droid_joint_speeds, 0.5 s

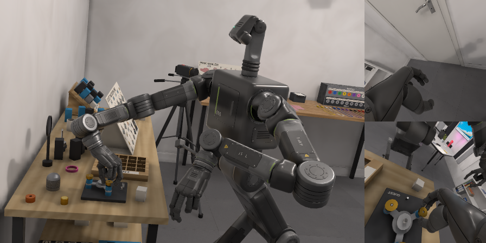R joints 68 7 -70 46 98 -98 -107, 483 -35 68, 0 0 -100, -81 59 1, 23, tips 15 27 124, 24 66 125, 6 65 125, -10 40 66, -22 39 59. L joints 33 69 -46 137 32 -98 92, 359 323 133, 0 0 -100, -81 -59 0, 45, tips 15 -17 124, 24 -77 126, 7 -76 126, -10 -40 66, -22 -39 60. Torso joints 332. Base. Camera 832 1214 690, -42 -87 -27, -91 40 14

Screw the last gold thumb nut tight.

[-0.09, 0.16, 0.08, 0.27, -0.02, 0.22, 0.42, 0.95, 0.005, 0.034, -0.010, -0.004, -0.020, -0.006, -0.002, -0.019, -0.007, 0.000, 0.000, -0.005, 0.001, 0.000, -0.005, 0.00, 0.00, 0.00, 0.00, 0.00, -0.01, 0.00, 0.53, 0.000, 0.000, 0.000, 0.000, 0.000, 0.000, 0.000, 0.000, 0.000, 0.000, 0.000, 0.000, 0.000, 0.000, 0.000, 0.000, 0.000, 0.000, 0.000]
